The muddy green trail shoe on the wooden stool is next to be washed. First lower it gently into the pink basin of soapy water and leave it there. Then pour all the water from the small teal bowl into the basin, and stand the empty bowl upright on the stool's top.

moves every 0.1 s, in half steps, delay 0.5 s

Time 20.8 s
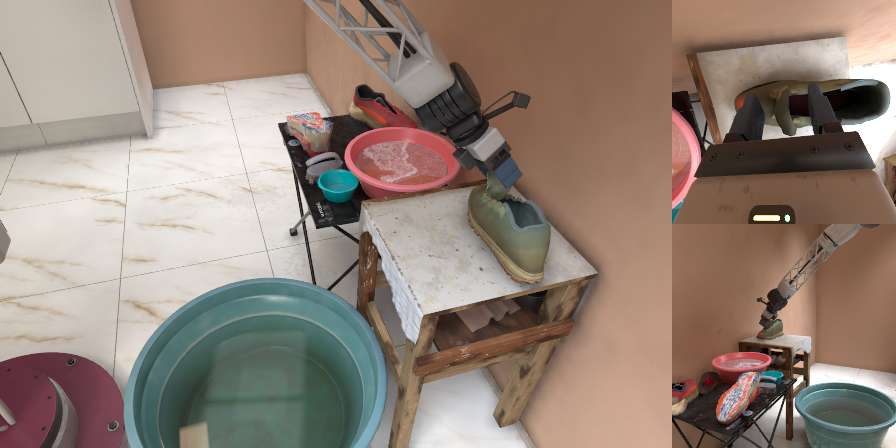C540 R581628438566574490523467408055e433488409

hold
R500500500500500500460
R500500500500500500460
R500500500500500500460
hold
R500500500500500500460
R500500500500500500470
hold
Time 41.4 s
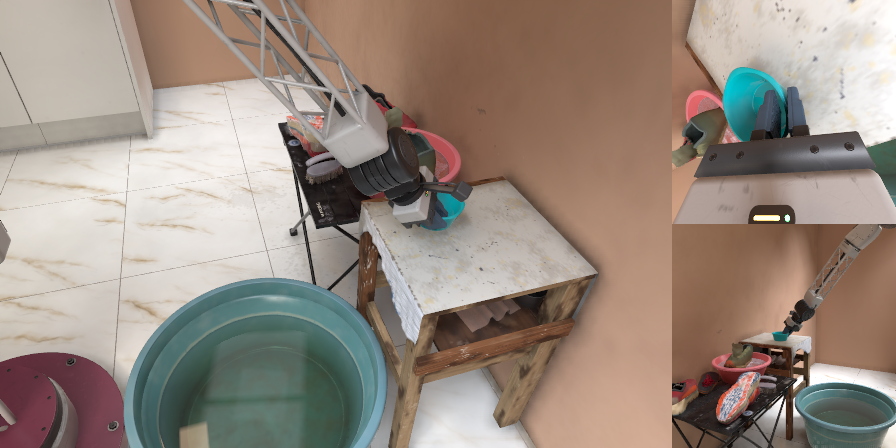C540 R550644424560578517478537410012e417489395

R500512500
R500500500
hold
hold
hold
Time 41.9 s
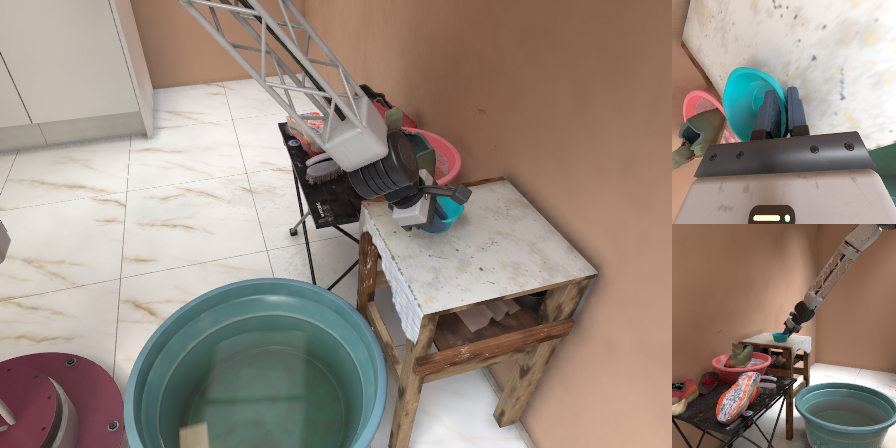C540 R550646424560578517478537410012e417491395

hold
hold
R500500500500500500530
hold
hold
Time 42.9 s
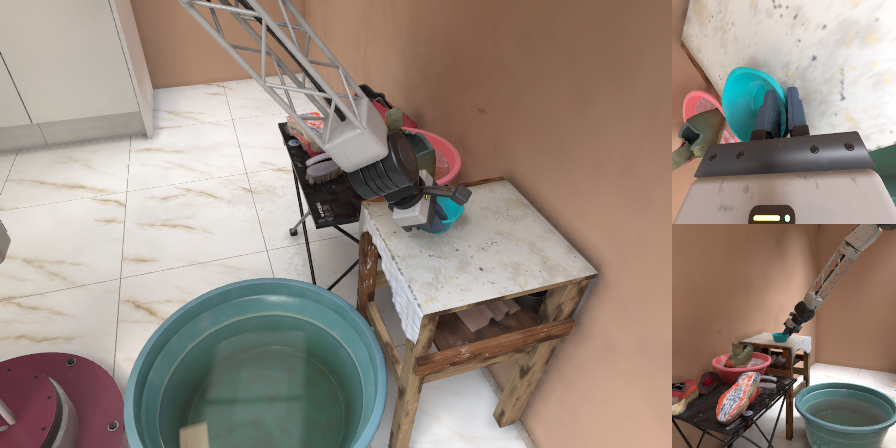C540 R550646424560578517478537410014e417491395

R470456492
R457432488
R451414485
R448406486
R453408487
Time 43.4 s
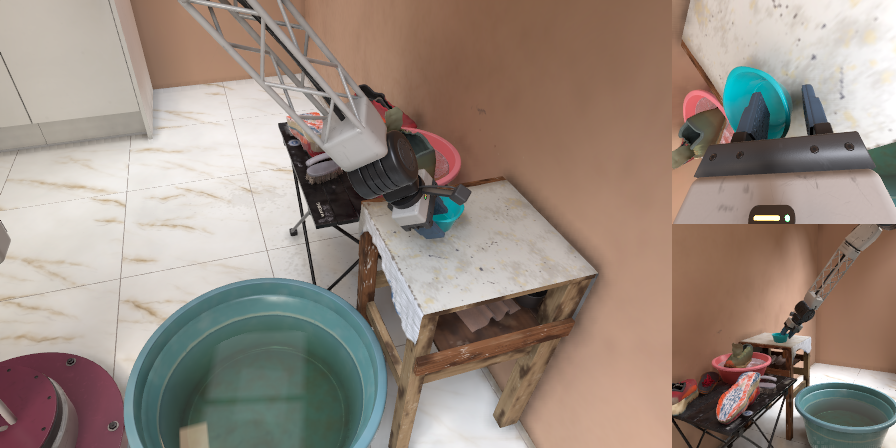C540 R549645424560578517478537410042e417491395

R461420489
R471440493
R484470497
hold
hold
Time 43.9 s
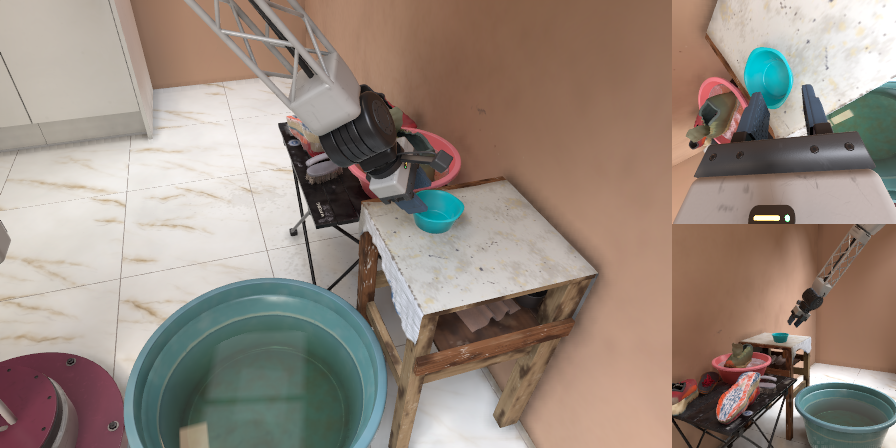C540 R537625421561578517479537410042e405473392

hold
hold
hold
hold
hold
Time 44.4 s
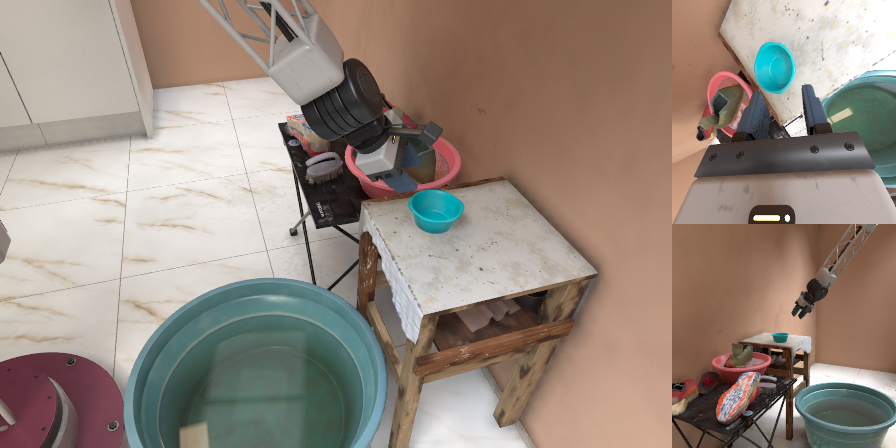C540 R532615419560578517478537410042e399460390

hold
hold
hold
hold
hold
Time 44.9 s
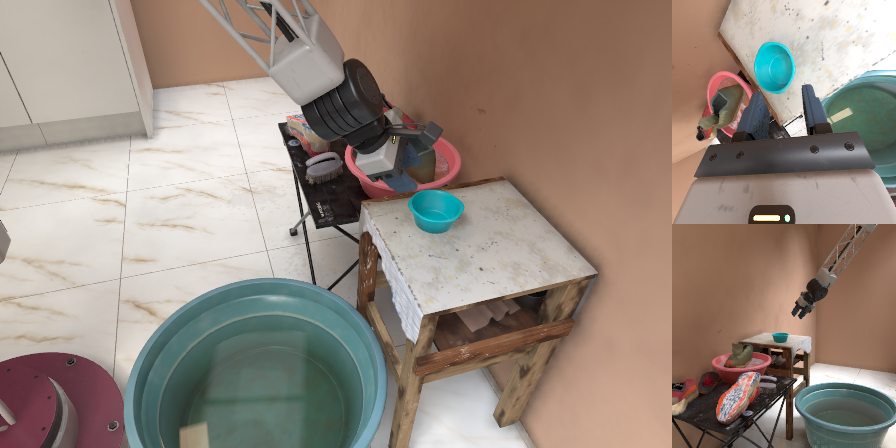C540 R532615419560578517478537410042e399460390

hold
hold
hold
hold
hold
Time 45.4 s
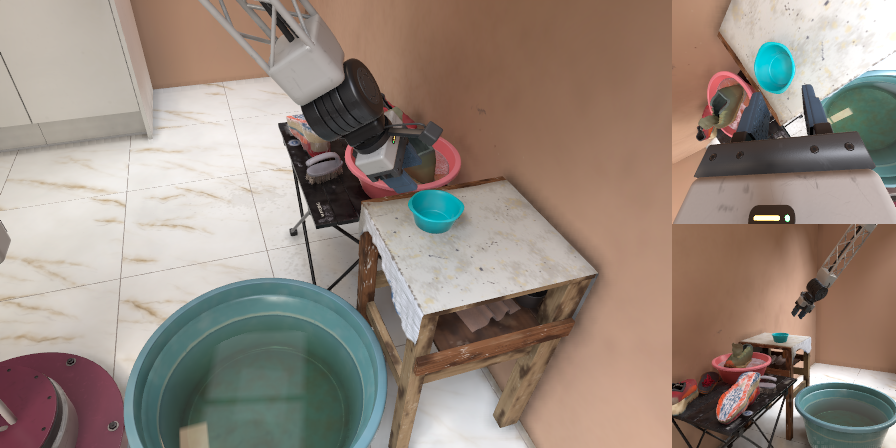C540 R532615419560578517478537410042e399460390

hold
hold
hold
hold
hold
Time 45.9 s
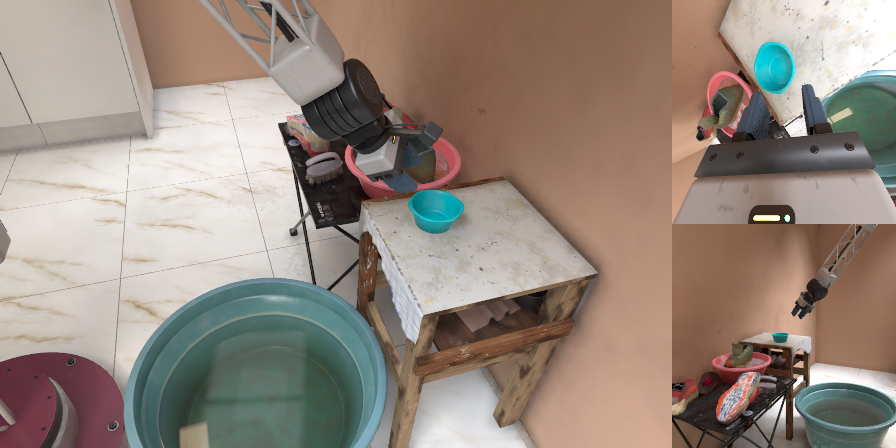C540 R532615419560578517478537410042e399460390

done
